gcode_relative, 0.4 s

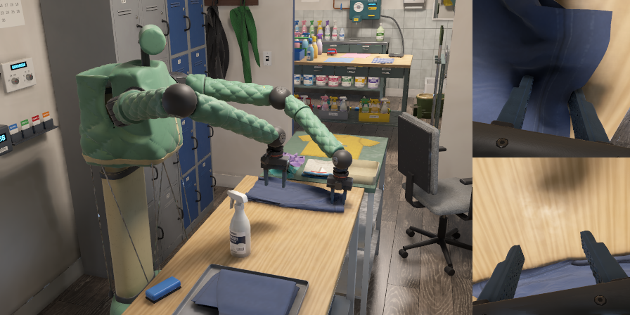R 728 -175 1031, 0 0 -100, -100 2 0, 64. L 958 70 865, -5 0 -100, 100 -1 -5, 41. Base. Camera 1237 -2026 1861, -32 88 -35, 94 33 -3

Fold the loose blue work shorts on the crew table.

T2 G91 G1 X-8.0 Y0.6 Z0.5 A0.0 B0.2 C0.1 S25.6
